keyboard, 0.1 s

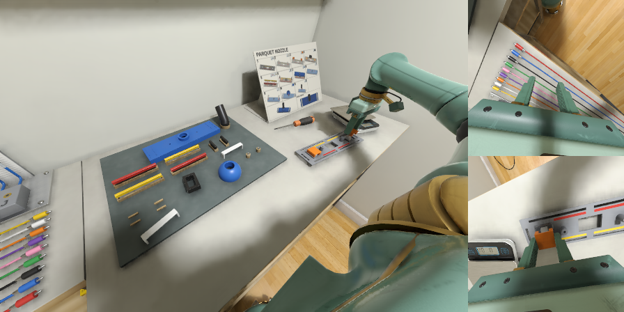R 458 350 508, 2 100 -1, -88 1 -47, 33. L -470 245 -44, 0 100 1, -51 0 -86, 43. Base. Head -37 44. Camera 404, 0 70 72, 100 0 0

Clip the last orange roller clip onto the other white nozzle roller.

R> d1 f2 j1 x10
